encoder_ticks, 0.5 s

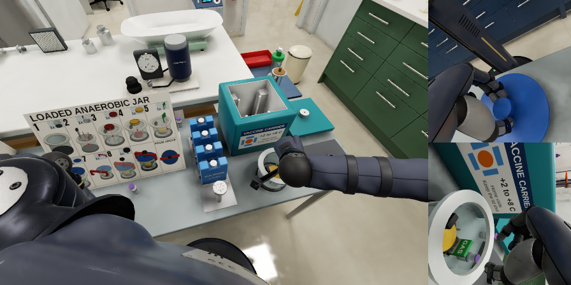R joints 83 25 -113 119 22 -84 60, 491 -71 131, 36 -46 -81, 79 62 0, 22, tips 15 21 124, 15 73 126, 7 43 74, -10 40 66, -22 39 60. L joints 79 115 -133 118 102 -64 -135, 70 424 32, -1 0 -100, 57 82 0, 28, tips 15 -25 124, 23 -67 125, 7 -68 125, -10 -41 65, -21 -39 59. Torso joints 731. Base. Camera 115 30 652, 52 24 -82, 42 -91 0
2989,2329,763,3404,2295,1088,2729,22,15,21,124,15,73,126,7,43,74,-10,40,66,-22,39,60,2952,3359,530,3391,3205,1319,507,28,15,-25,124,23,-67,125,7,-68,125,-10,-41,65,-21,-39,59,731,0,0,2048

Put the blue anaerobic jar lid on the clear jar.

2988,2329,763,3404,2295,1089,2729,22,15,21,124,14,71,126,7,43,75,-10,40,66,-21,39,60,2929,3399,595,3428,3207,1273,516,12,16,-40,120,22,-60,123,6,-60,123,-10,-41,59,-20,-39,55,731,0,0,2048
